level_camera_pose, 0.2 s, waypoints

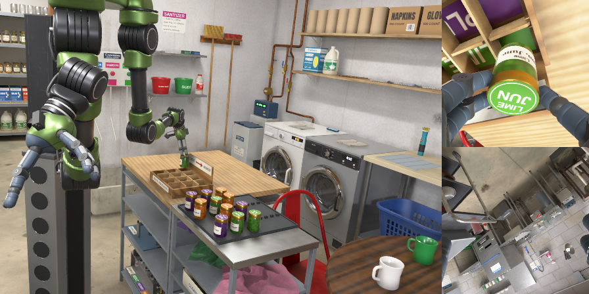R -265 245 608, 30 57 -76, 90 -43 4, 126, tips 0 -75 146, 12 74 147, -12 74 147. L -145 563 1968, 26 96 -1, -5 3 100, 41, tips 0 29 145, 12 -30 147, -12 -29 146. Base. Camera 1549, 2 25 97, 100 -8 0
R434561402530557424590457504126t500500500i500500500m500500500 L464641742526596499495503600041t500500500i500500500m500500500 B500500500

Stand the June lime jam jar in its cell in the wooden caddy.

R434561402530558425590458503126 L464653742526596500494502600027t500486496i500512497m500512497
